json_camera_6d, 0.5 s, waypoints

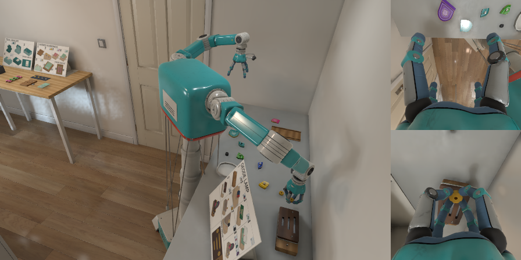R 461 334 1206, -2 82 58, 61 47 -64, 18, tips 0 -16 123, 17 0 123, 0 15 124, -15 0 124. L 278 -376 1635, -2 82 57, 45 52 -73, 126, tips 0 73 123, 73 0 123, 0 -73 123, -73 0 123. Base. Camera 1058, 2 -82 -57
{"right": {"position": [0.461, 0.334, 1.206], "rotation": [0.790, -0.340, 0.510, 0.613, 0.465, -0.639], "gripper": 0.018, "thumb": [0.000, -0.016, 0.123], "index": [0.017, 0.000, 0.123], "middle": [0.000, 0.015, 0.124], "ring": [-0.015, 0.000, 0.124]}, "left": {"position": [0.278, -0.376, 1.635], "rotation": [0.893, -0.241, 0.381, 0.450, 0.516, -0.729], "gripper": 0.126, "thumb": [0.000, 0.073, 0.123], "index": [0.073, 0.000, 0.123], "middle": [0.000, -0.073, 0.123], "ring": [-0.073, 0.000, 0.123]}, "base": [0.000, 0.000, 0.000]}

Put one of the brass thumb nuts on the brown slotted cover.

{"right": {"position": [0.469, 0.352, 1.182], "rotation": [0.339, -0.535, 0.774, 0.941, 0.213, -0.265], "gripper": 0.005, "thumb": [0.000, -0.009, 0.120], "index": [0.008, 0.000, 0.119], "middle": [-0.001, 0.004, 0.119], "ring": [-0.004, 0.000, 0.119]}, "left": {"position": [0.278, -0.375, 1.635], "rotation": [0.892, -0.244, 0.381, 0.452, 0.517, -0.727], "gripper": 0.126, "thumb": [0.000, 0.073, 0.123], "index": [0.073, 0.000, 0.123], "middle": [0.000, -0.073, 0.123], "ring": [-0.073, 0.000, 0.123]}, "base": [0.000, 0.000, 0.001]}
